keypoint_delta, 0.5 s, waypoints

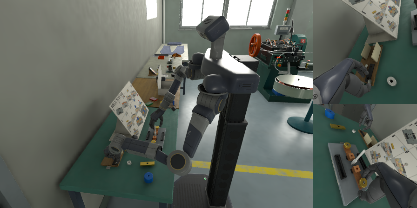R -8 764 1065, 0 100 1, -87 1 -49, 40, tips 14 19 125, 24 75 125, 6 75 126, -10 40 65, -21 39 59. L -244 754 739, 0 100 0, 60 0 -80, 25, tips 15 -27 124, 24 -67 125, 6 -67 125, -10 -40 66, -21 -39 59. Base. Camera 805, -1 47 88, 100 2 0

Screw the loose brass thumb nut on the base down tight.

R499499501473500503524499493t501509500i500491500m500490500r500500500l500500500 L500500499497500504502500497t500500500i500500500m500500500r500500499l500500499 B500500500
